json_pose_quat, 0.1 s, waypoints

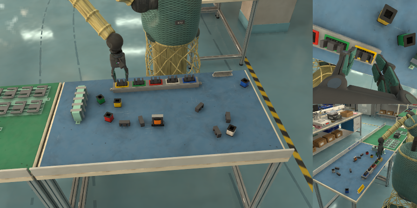R 480 -406 95, 1 0 -100, -3 -100 0, 55. Base. Camera 1687 -350 1027, -71 8 -70, 15 99 -4
{"arm": {"position": [0.480, -0.406, 0.095], "rotation": [0.002, 1.000, -0.013, 0.003], "gripper": 0.055}, "base": [0.000, 0.000, 0.000]}

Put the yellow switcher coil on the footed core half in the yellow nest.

{"arm": {"position": [0.487, -0.408, 0.100], "rotation": [0.002, 1.000, 0.016, 0.003]}}
